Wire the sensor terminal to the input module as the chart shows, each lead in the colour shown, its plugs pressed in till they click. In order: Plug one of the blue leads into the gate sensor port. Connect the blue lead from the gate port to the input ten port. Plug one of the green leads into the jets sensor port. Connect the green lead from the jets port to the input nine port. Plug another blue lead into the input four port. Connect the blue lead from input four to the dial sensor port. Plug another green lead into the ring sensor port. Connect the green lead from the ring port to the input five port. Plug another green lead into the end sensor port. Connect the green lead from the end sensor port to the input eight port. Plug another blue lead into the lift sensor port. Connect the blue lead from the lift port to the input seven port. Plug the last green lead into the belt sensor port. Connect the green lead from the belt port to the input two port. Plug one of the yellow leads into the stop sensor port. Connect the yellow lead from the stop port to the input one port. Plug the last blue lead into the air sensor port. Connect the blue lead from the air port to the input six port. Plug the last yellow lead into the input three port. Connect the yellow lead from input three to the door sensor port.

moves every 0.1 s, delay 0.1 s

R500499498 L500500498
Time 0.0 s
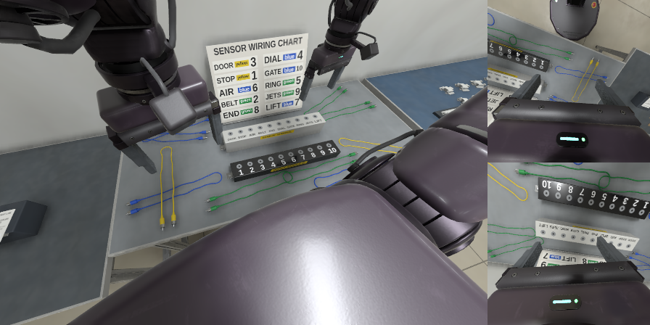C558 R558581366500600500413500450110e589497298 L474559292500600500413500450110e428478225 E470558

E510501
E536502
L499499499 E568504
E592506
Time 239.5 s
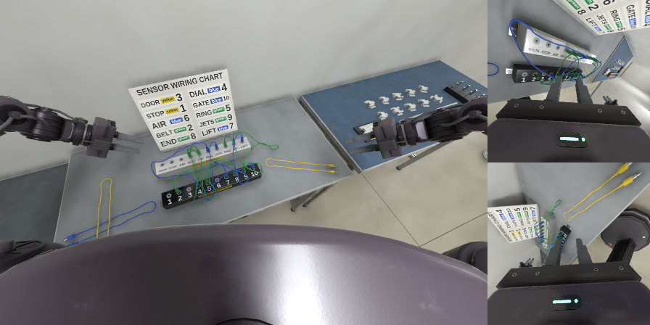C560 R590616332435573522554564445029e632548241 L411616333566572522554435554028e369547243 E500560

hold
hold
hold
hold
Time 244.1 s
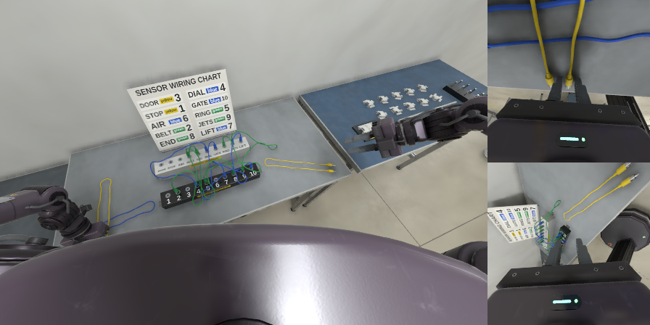C560 R589616333435573522553564445029e630548242 L369675255514591460595500532024e368551242 E500560

hold
hold
hold
hold
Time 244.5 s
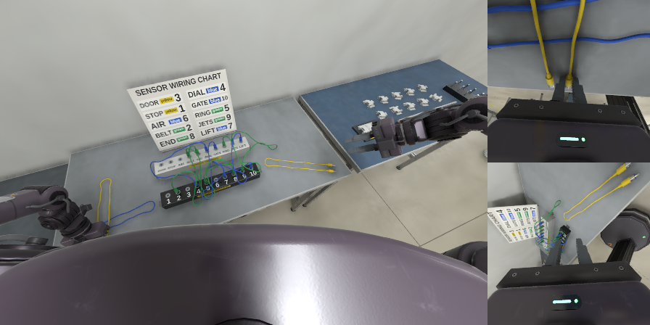C560 R589616333435573522553564445029e630548242 L369675256514590459595500532013e368551242 E500560

hold
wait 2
L501484500
L503467503501500500500
L505455509503501499500
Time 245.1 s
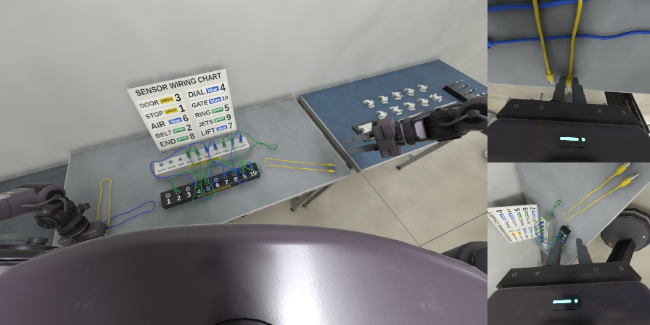C560 R589616333435573522554564445029e631548242 L369668256513591460595500532013e368544242 E500560

L510450515506502496500
L515451523510504493500e509454491
L518455530514506491500
L520462536518507490500
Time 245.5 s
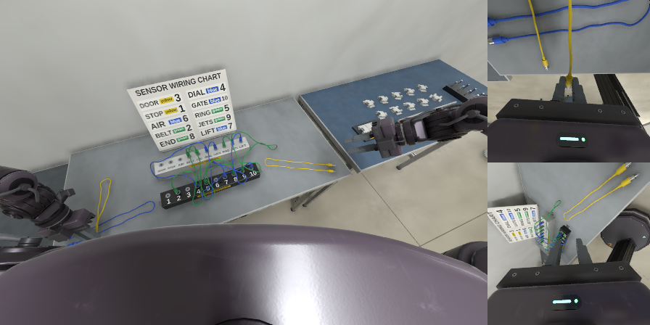C560 R589616332435573522553564445029e630548242 L374650265518594471596490526013e370527240 E500560

L522468540521508490500
L524474541523509490500
L524479542524509491500
L523484543525509493500
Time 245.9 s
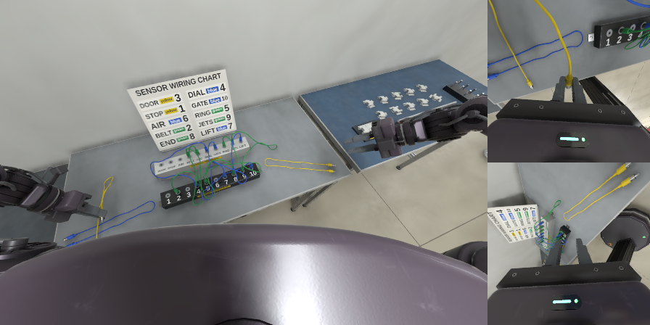C560 R589616333435573522553564445029e630548242 L384636283530595498595470507013e375515233 E500560

L523488543525509494500
L523491542525509495500
L523494542526508496500
L523497542527507497500
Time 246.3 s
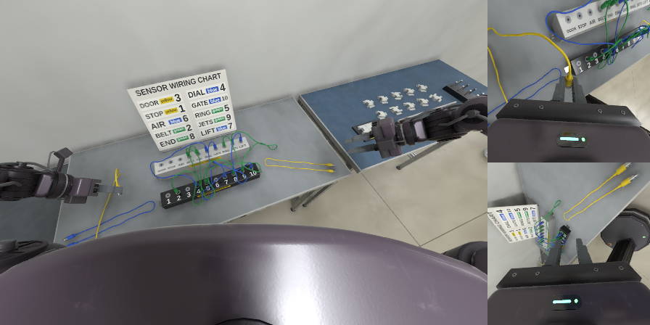C560 R589616333435573522553564445029e630548242 L396631304541586532591465478013e375517226 E500560

L523500542527506499500
L523503542527506500500
L523506542527505501500
L523512543527504503500
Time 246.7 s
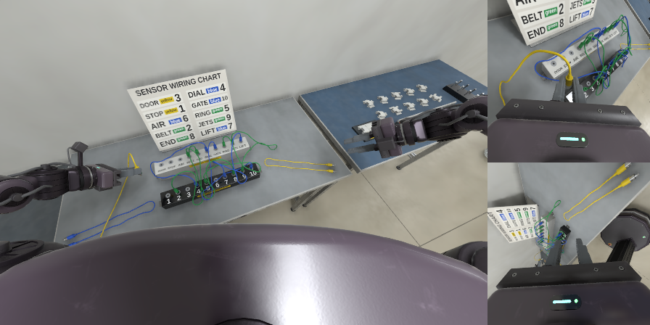C560 R589616333435573522553564445029e630548242 L406631321546569556588475459013e372525228 E500560

L523517543527503503500
L521524538523502503500
L517530531518501503500
L511530519511500502500
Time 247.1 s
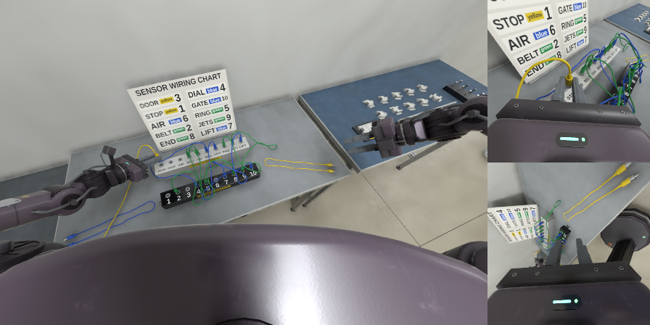C560 R589616332435573522554564445029e630548242 L416641340547545576586497449013e368551241 E500560

L506526509505499501500
L503517502
hold
hold
